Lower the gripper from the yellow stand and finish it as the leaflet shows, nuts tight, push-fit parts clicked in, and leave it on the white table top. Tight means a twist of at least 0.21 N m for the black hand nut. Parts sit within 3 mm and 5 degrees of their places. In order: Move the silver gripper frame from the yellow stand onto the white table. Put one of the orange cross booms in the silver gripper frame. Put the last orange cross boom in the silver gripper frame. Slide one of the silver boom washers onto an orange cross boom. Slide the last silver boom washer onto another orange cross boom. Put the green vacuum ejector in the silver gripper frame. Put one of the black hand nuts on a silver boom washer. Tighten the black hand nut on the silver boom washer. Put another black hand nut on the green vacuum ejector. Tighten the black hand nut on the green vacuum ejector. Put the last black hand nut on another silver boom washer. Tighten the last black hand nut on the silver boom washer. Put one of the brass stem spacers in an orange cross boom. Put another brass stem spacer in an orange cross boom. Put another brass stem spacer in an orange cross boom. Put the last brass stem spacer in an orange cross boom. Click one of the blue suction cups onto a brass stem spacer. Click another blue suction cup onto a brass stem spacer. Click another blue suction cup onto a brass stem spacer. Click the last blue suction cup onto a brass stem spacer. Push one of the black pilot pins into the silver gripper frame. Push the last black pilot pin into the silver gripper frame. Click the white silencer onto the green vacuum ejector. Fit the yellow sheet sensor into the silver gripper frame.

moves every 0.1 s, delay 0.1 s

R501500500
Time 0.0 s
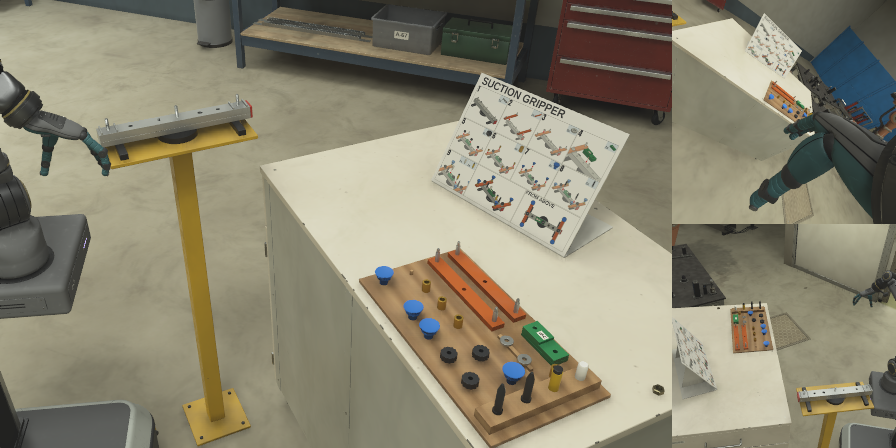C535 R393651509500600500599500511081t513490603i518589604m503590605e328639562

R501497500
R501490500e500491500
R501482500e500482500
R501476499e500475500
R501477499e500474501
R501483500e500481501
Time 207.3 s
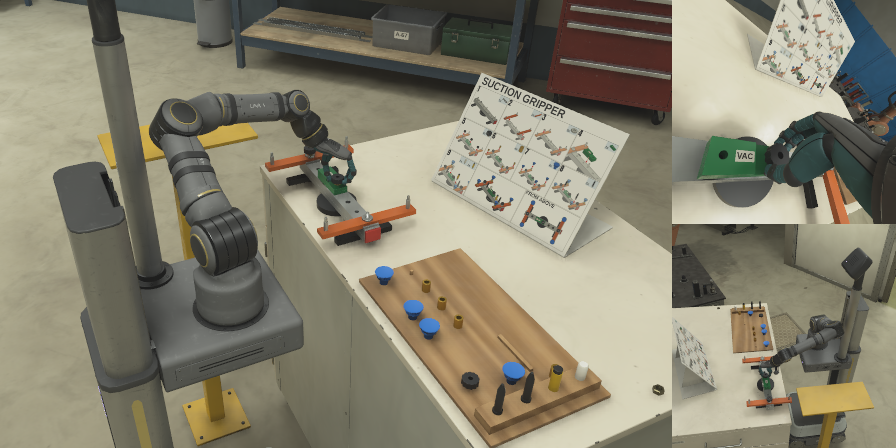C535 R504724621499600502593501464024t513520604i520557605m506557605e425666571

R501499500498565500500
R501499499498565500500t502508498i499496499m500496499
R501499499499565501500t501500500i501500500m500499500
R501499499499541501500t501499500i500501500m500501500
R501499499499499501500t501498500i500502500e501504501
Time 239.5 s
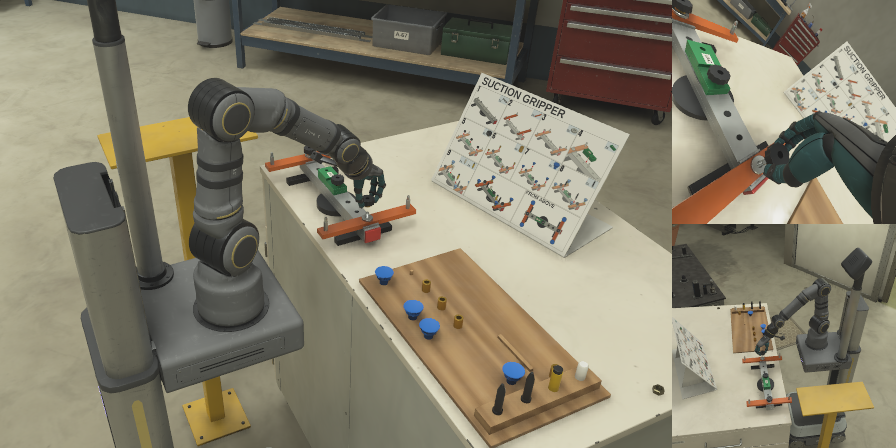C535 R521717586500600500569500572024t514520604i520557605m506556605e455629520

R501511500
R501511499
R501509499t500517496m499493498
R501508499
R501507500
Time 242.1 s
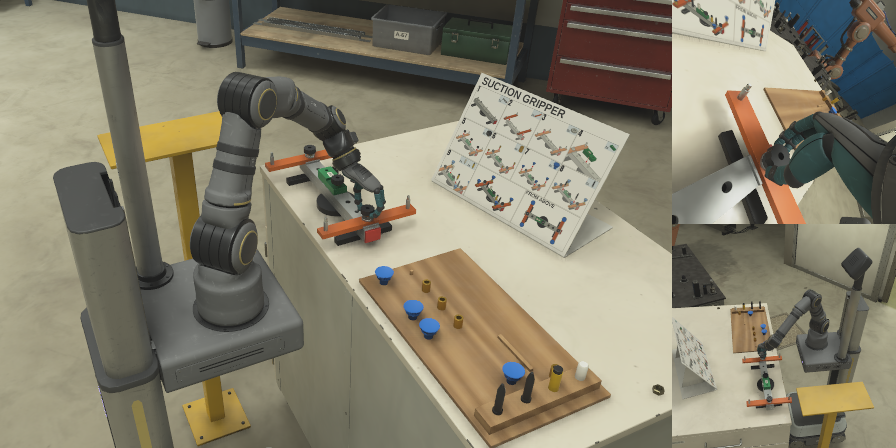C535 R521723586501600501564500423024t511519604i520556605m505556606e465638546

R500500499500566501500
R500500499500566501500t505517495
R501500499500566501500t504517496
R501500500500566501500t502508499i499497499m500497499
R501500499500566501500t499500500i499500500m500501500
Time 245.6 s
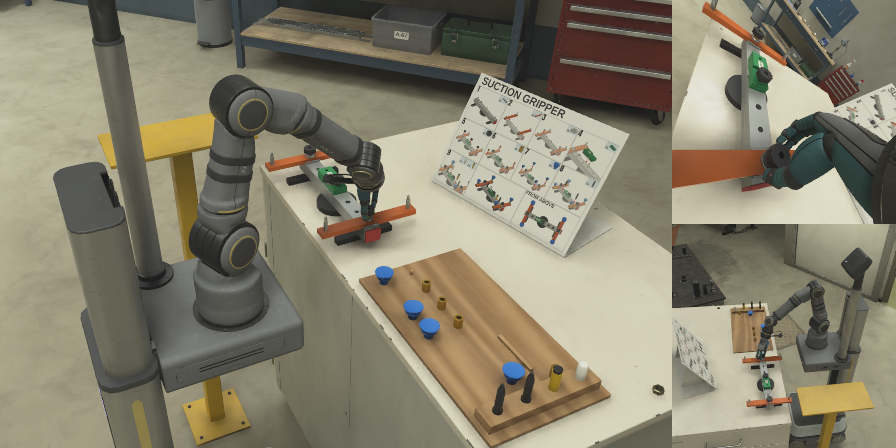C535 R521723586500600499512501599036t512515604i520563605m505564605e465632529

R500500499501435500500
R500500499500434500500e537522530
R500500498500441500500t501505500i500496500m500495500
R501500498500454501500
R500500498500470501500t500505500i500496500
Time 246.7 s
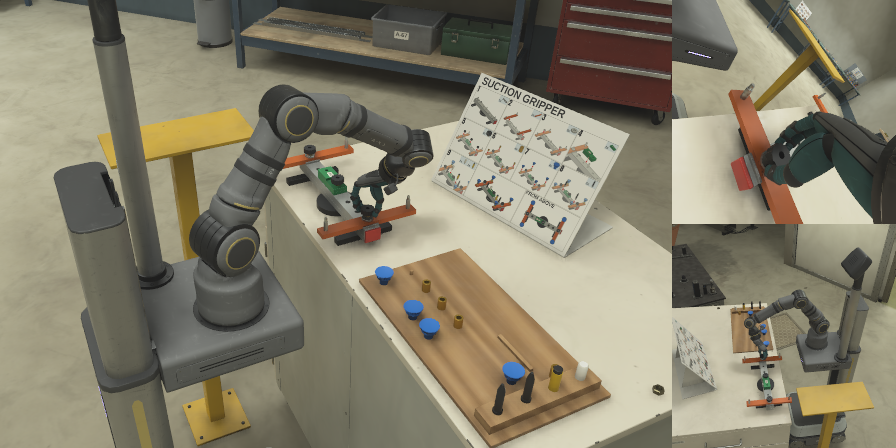C535 R521723586500600500420500560025t513520604i520558605m505558605e481641541

R500499500500531500500
R500499500500551500500
R501499500500563500500t502516496i499493498
R501499500500566501500
R501500500500567501500
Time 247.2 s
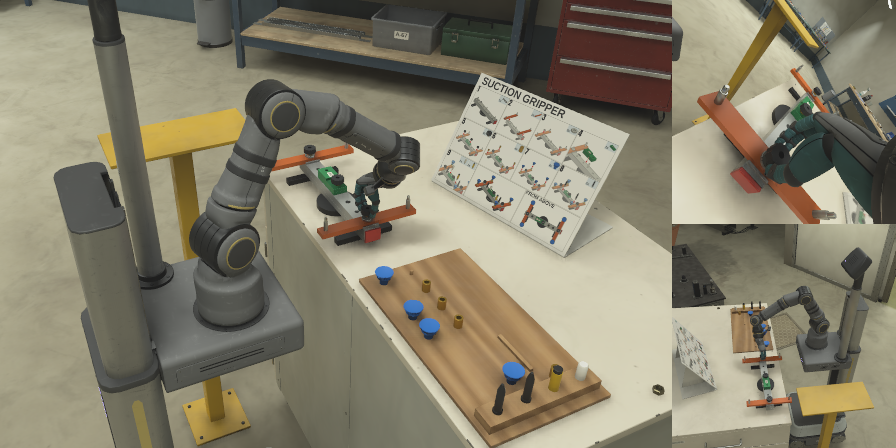C535 R521723586501600500467500594025t513520604i520558605m505557605e471634533

R501500500500562500500
R501499500501552499500
R501499500500542499500
R501500499500537500500
R501500499500532500500
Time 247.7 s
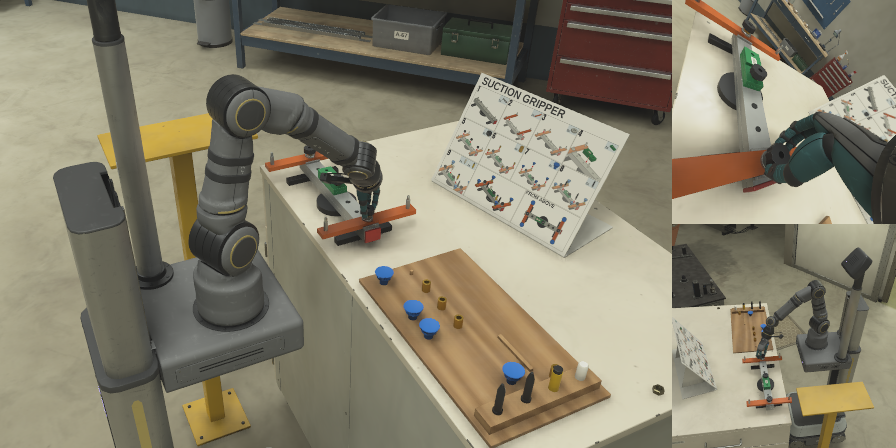C535 R521723586500600499546501589024t513521604i520558605m505558605e459630525

R501500500500527500500
R501499500501523500500
R501500500501521500500
R501500500501521500500
R501499500500520500500
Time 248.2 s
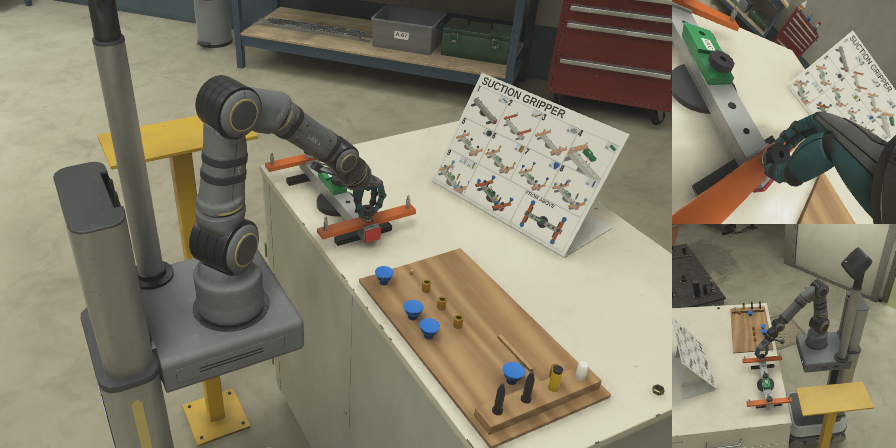C535 R521723586500600500576500565024t513521604i520558605m505558605e457630524

R502499500500521500500
R502500500500530500500
R502499500500541499500
R503499500500551499500
R503499500500559499500
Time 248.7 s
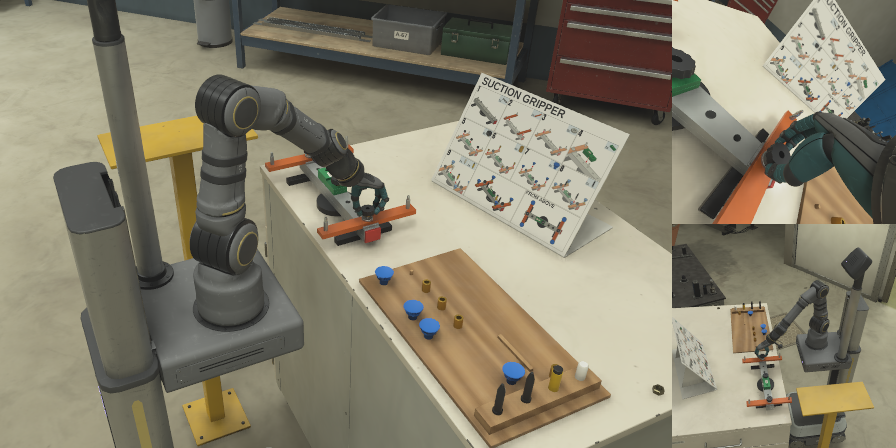C535 R521723586499600500596501527024t513521604i520558605m505558605e458630528

R503499499500564499500
R502499499500567500500e511516546
R502499499500568500500
R501499499500568500500
R501500498499568500500
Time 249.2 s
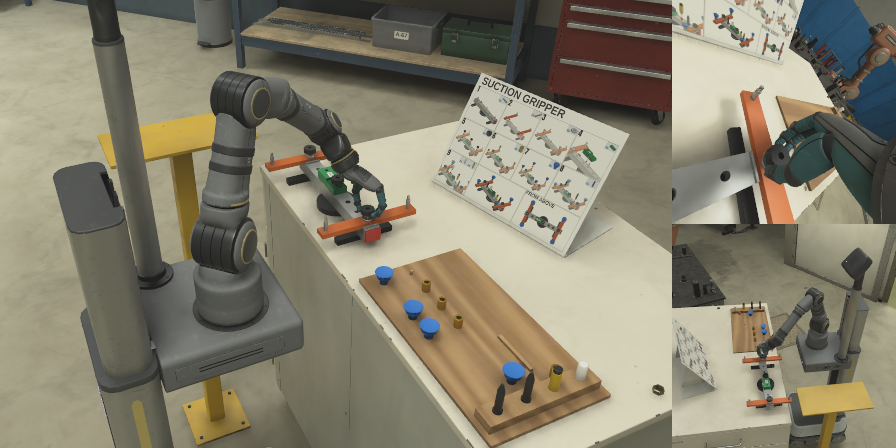C535 R521723586500600501578500437025t512520605i520557605m505557605e462637546

R501500498500568501500
R501500498500568501500
R501499498500568501500
R501499499500568501500t502510498i500497499m500496499
R500499499500568501500t500502500i500499500m500499500
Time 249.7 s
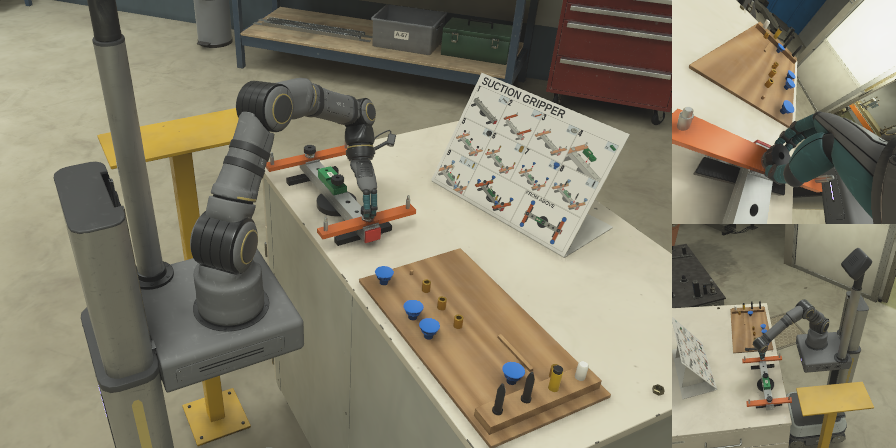C535 R521723586501600500488500401025t512520605i520557605m505557605e473649559

R500499499500551501500t500499500i500501500m500501500
R501500499501510501500t500499500i500501500m500501500
R501500499501470501500t501498500i500502500m500502500
R500500500501445501500t501498500i500503500m500502500
R500499500500437501500t500496500i500503500m500504500
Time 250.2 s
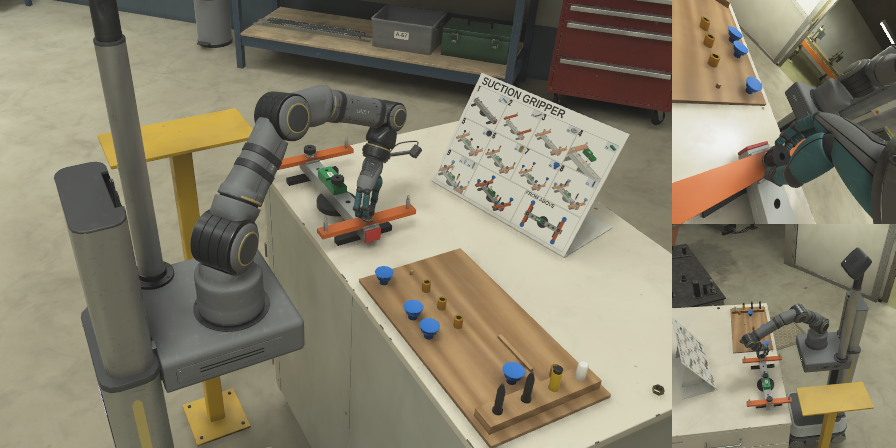C535 R521723586501600500461500408030t512517605i520559605m505560606e474650559

R500499500500434500500
R501499500500434500500t501499500i500502500
R501499500500433500500
R500499500500433500500
R500499500500434500500
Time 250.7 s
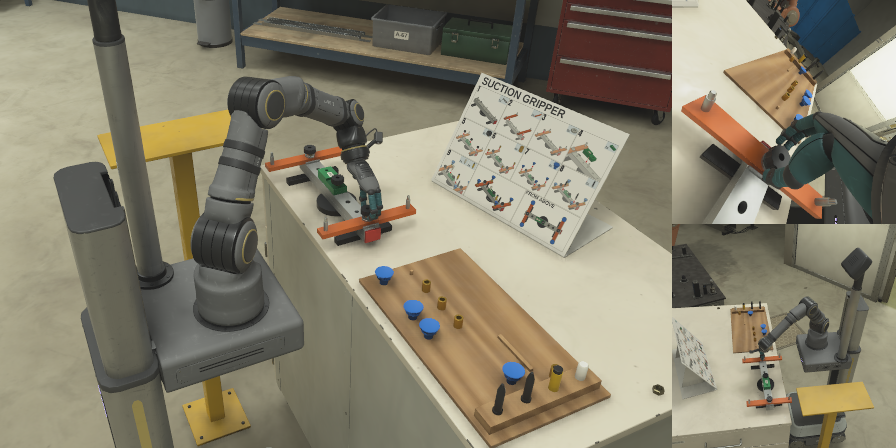C535 R521723586500600500554500416036t512515605i520562605m505563606e463638548

R499500500500434500500
R500500500500434500500
R500500500500435500500
R500500499500436500500
R499500499500441500500
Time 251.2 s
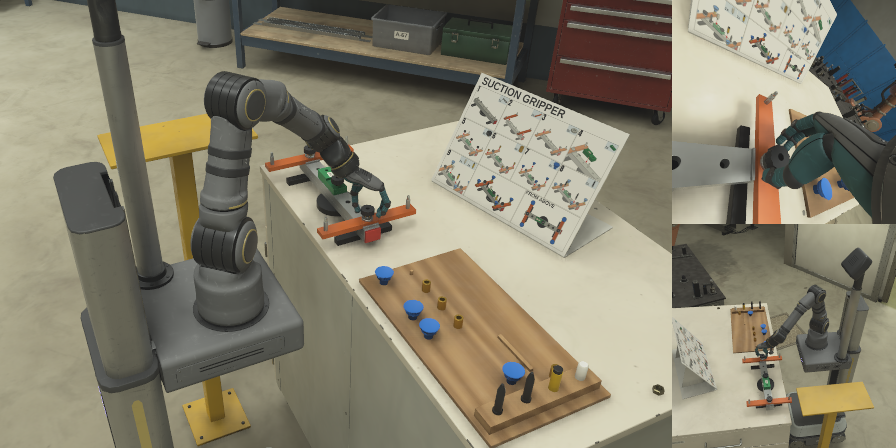C535 R521723586500600499600500499036t513515605i520563605m505563606e458631530

R500499499501454500500
R501499499501468500500
R502499500501477500500
R501499500501480500500
R502499499501480500500
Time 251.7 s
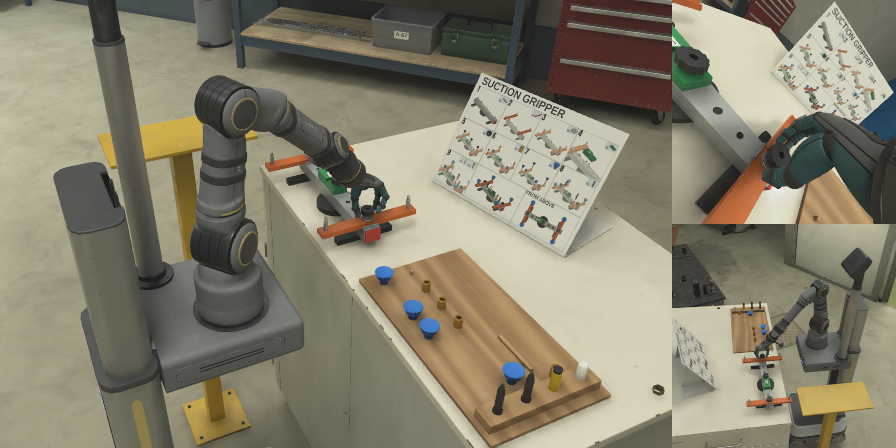C535 R521723586500600500583500555036t513515605i520563605m505563606e457630524

R501499499500480500500
R502500499500479500500
R501500500500477500500
R501499500500475500500
R500499501501474500500
